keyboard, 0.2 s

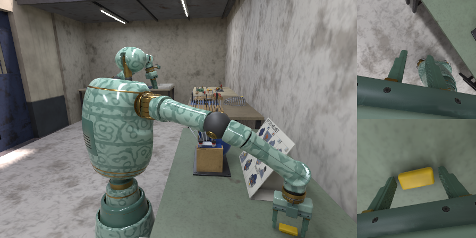R 369 548 575, 0 100 0, 89 0 -46, 76. L -182 158 1559, 22 97 13, 52 0 -85, 33. Base. Camera 1327, 0 26 97, 100 2 0

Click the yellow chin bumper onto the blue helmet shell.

R> r1 x39
